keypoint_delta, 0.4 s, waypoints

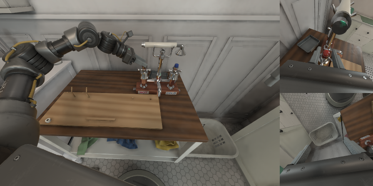R 462 187 225, 0 100 0, -96 0 28, 110. L 23 259 508, 84 53 11, 13 0 -99, 36. Base. Head 16 44. Camera 458, 0 70 72, 100 0 0

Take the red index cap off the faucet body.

R500500500 L500501500497500528505500472
